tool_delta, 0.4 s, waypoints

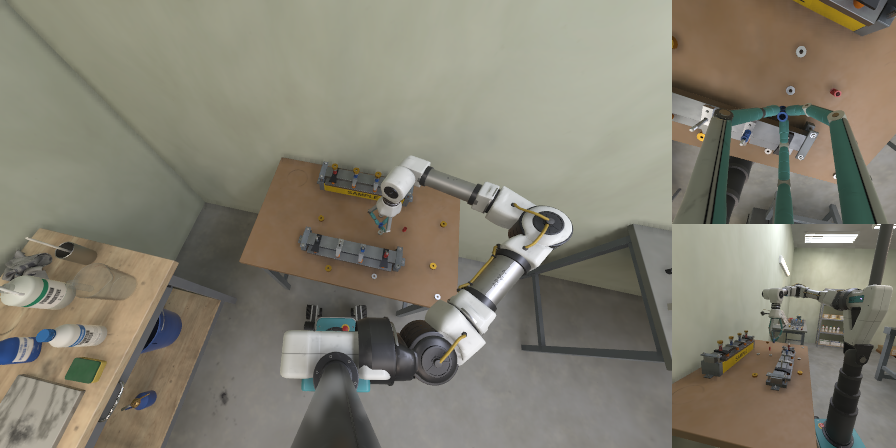R 179 902 406, 1 100 0, 92 0 -38, 11, tips 0 -13 199, 9 4 199, -11 6 199. Base. Camera 1028, 0 91 41, 100 1 0

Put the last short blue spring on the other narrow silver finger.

R419416478500499500489t500505499i488496496m511494496 B500500500
